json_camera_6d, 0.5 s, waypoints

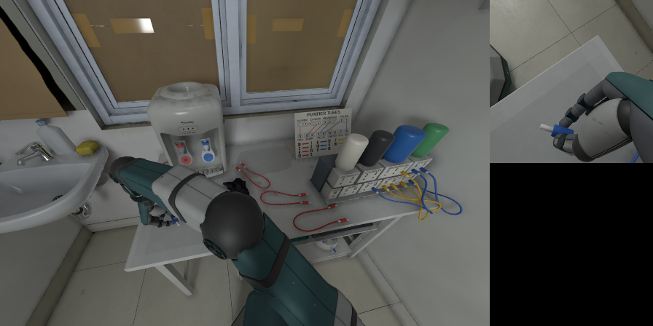R -256 200 580, 63 44 64, -67 72 17, 2, tips 16 34 124, 20 57 125, 7 45 63. Base. Camera 1397, 0 -75 -66
{"arm": {"position": [-0.256, 0.200, 0.580], "rotation": [0.393, 0.534, -0.748, -0.669, 0.724, 0.166], "gripper": 0.002, "thumb": [0.016, 0.034, 0.124], "index": [0.020, 0.057, 0.125], "middle": [0.007, 0.045, 0.063]}, "base": [0.000, 0.000, 0.000]}

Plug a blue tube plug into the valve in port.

{"arm": {"position": [-0.216, 0.311, 0.568], "rotation": [0.425, 0.450, -0.785, -0.576, 0.804, 0.149], "gripper": 0.000, "thumb": [0.021, 0.063, 0.111], "index": [0.022, 0.029, 0.111], "middle": [0.007, 0.045, 0.063]}, "base": [0.000, 0.000, 0.000]}
